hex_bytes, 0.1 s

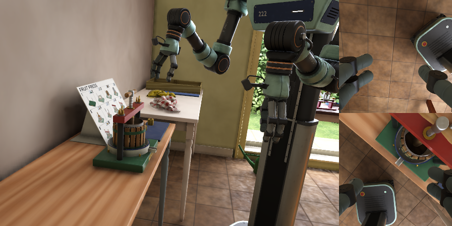R -22 109 990, -21 97 -15, -56 0 83, 80, tips 0 -49 145, 12 48 147, -12 48 147. L 267 188 609, 0 100 0, 11 0 99, 56, tips 0 38 145, 12 -36 147, -12 -36 147. Base. Camera 1228, 2 25 97, 100 -7 0

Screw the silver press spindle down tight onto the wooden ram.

done
